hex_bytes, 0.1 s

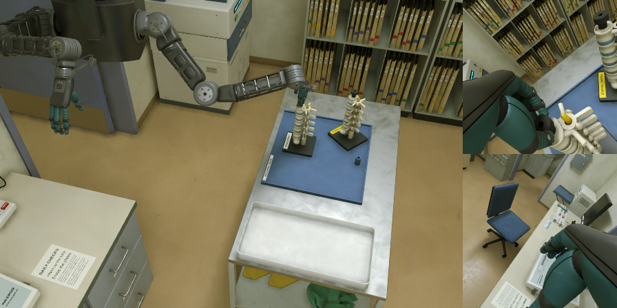R -534 1015 1131, 2 100 -3, -21 -3 -98, 96, tips 15 -12 123, 21 106 124, 4 106 125, -13 107 122. L 274 1320 1571, -1 100 -1, -37 -1 -93, 20, tips 18 -29 124, 24 -65 125, 6 -64 125, -10 -40 62. Base. Camera 1604, -1 72 69, 100 2 0

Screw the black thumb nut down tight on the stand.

8008008008008008000008008008008008008008008008008008008008008008008007FAA76F1E8008008008008008008008008008008007EE800800800
